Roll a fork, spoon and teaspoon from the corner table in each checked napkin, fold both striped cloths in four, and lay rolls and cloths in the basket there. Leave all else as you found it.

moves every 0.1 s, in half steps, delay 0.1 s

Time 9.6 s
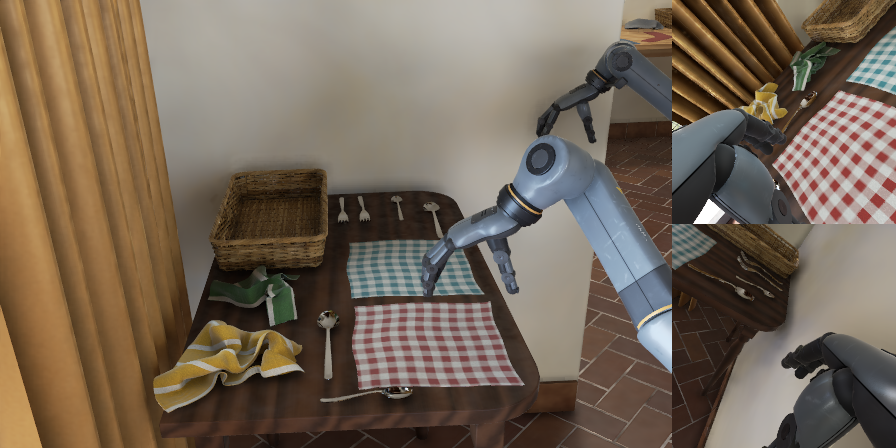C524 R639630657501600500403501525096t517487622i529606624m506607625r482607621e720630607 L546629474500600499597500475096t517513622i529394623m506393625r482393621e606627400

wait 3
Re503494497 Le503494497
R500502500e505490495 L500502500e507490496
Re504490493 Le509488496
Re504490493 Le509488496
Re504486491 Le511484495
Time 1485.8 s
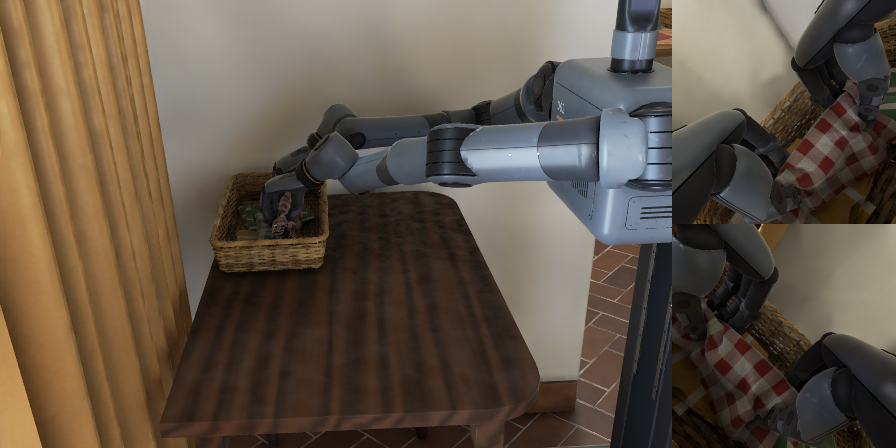C524 R467651620484599499403484483005t517534624i524558625m506553623r487554621e587612638 L465650592482598510590520461006t518466623i525439626m506446623r487449621e543587502

R508514497 L510514503
R510514499 L510514503
R510514499500498498500 L510514503
R508512499 L511512505500502498500
R508512501502498498500 L511512507
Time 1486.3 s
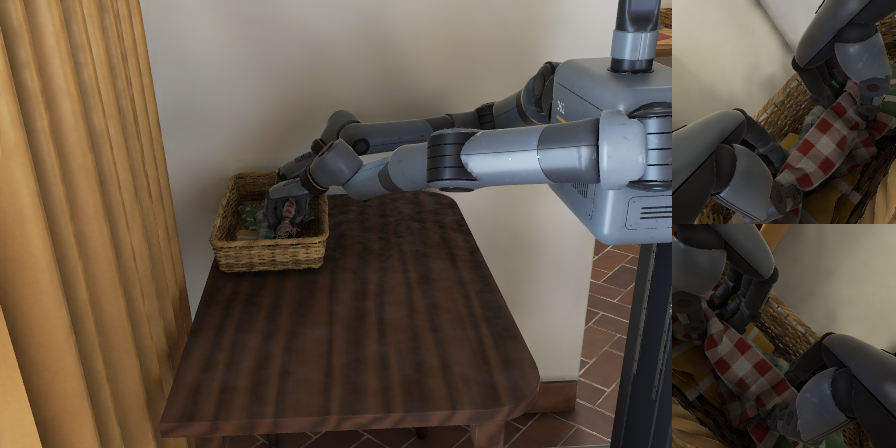C524 R469654620484599499403484483005t517534624i524558625m506553623r487553621e589613638 L467654592482598510590520461006t518466623i525439626m506446623r487449621e544589502

R508512501 L511512507
R508512501500500498500 L511512505500500498500
R508510499 L511510505
R508508499500498498500 L509508505500502498500
R506506499500498498500 L508508503500502498500
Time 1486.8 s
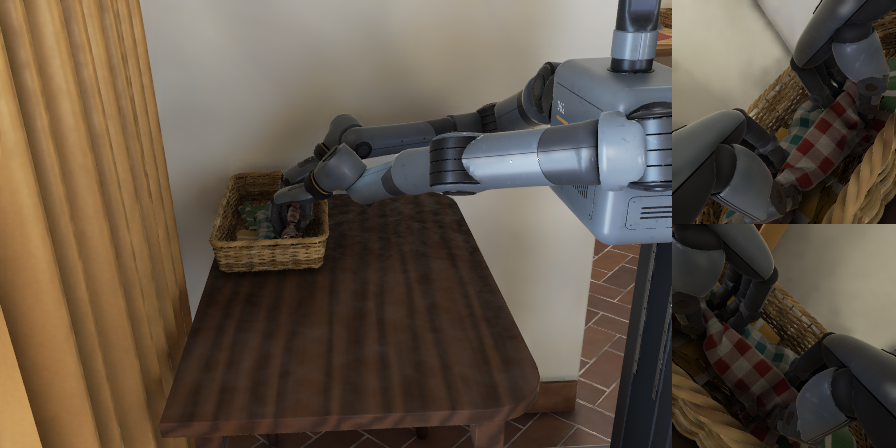C524 R472658621486599499402486483005t517534624i524558625m506553623r487553621e591614639 L470657593484598510590519461007t518466623i525439626m506446623r487449621e545591503

R506506499 L506506503
R504506500 L506504503502502498500
R502502498
hold
hold
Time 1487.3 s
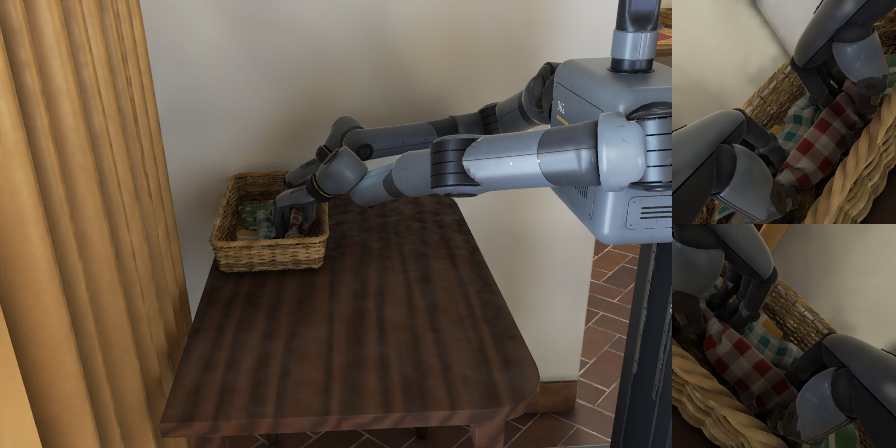C524 R473659622487599499402487483005t517534624i524558625m506553623r487554621e591614639 L471659594485598511590518461007t518466623i525439626m506446623r487449621e545592503

hold
hold
hold
hold
hold
hold
hold
hold
hold
L502500502500500500500
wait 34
R496500496t501513496i500494498m500502500r500501500 Lt500491497i499509497m500499500r500498500
R492500497t500500499i501505500m500511502r499509500 L500498500t499499499i500501499m500492501r499492500
Rt500486499i502518500m500521501r498519500 Lt499509500i501492499m500487501r498482500
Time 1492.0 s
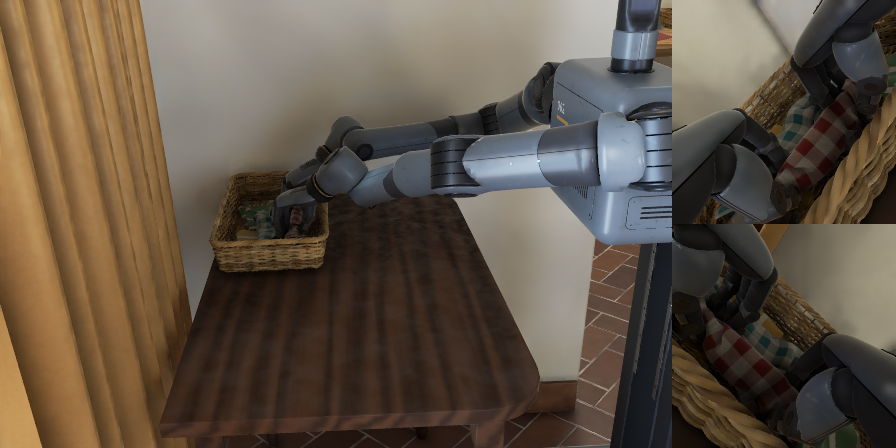C524 R472659621487599499402487482006t517534624i524558625m506555623r487555621e590614638 L471659594485598510591518461008t518467623i525439626m506446623r487448621e545592503

R498498498t500480500i502516500r498522500 Lt499511500i501490499m500487501r499485500
Rt500482500i501515500m500514500 Lt499511501i501490500m500489501
Rt500491500 Lt500506500i500495500r499494500
Rm500504500 Lt500502500m500497500
Rr500501500
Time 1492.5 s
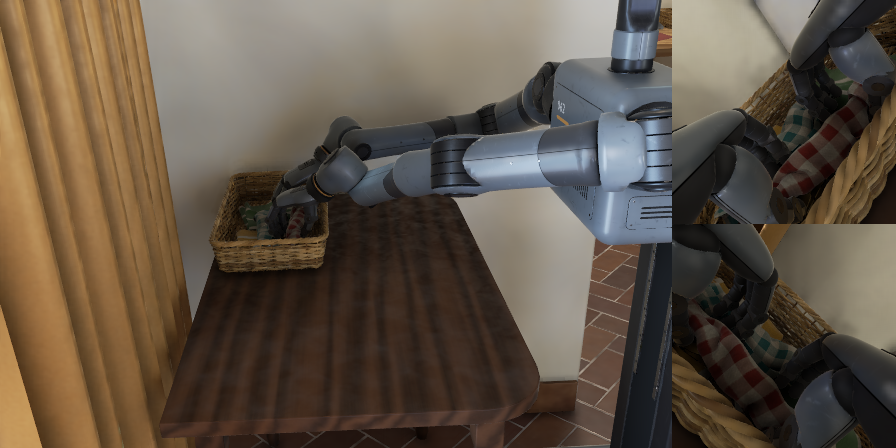C524 R472659621487599499402487482046t517515624i526578625m506577625r485578621e590614638 L471658594485598511590518461033t517478624i526428625m506429625r485431621e545592503

hold
Rt500501500 L500500500
hold
hold
hold
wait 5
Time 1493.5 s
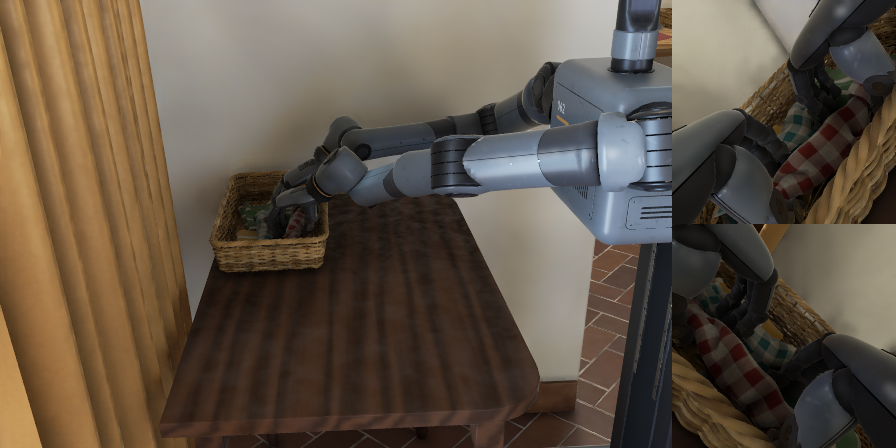C524 R472659621487599499402487482048t517515624i526579625m506579625r485579621e590614638 L471659594485598511590518461034t517479624i526428625m506428624r485428621e545592503

hold
hold
hold
hold
hold
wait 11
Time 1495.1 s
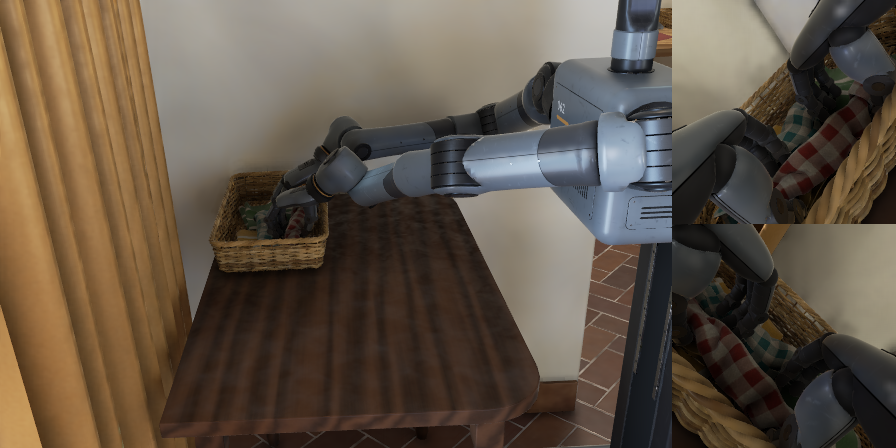C524 R472659621487599499402487482048t517515624i526579625m506579625r485579621e590614638 L471659594485598511590518461034t517479624i526428625m506428624r485428621e545592503

hold
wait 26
R502494500 L500494498
R502490500 L500490498
R502488500 L500486498
R502486500 L500486498
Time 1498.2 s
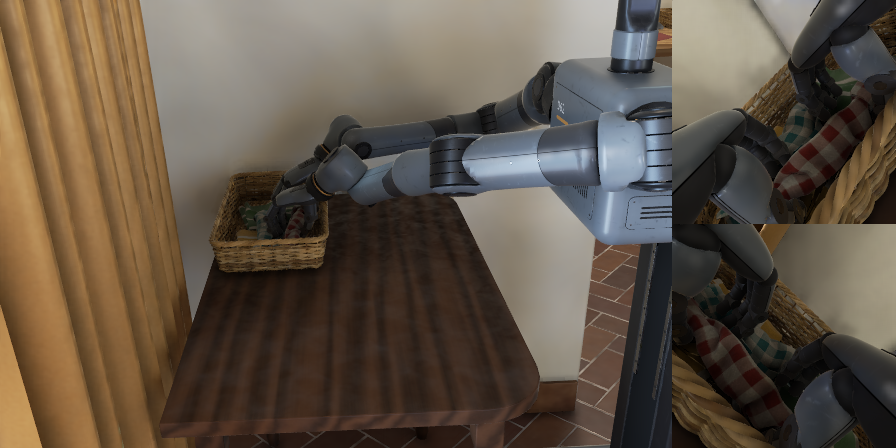C524 R472658621487599499402487482048t517515624i526579625m506579625r485579621e590613639 L470657594485598511590518461034t517479624i526428625m506428624r485428621e545591503

R502484500500500498500 L498484498
R502482498 L500484500
R502480500 L500482500
R502478500 L500478498
R502476500 L500476498
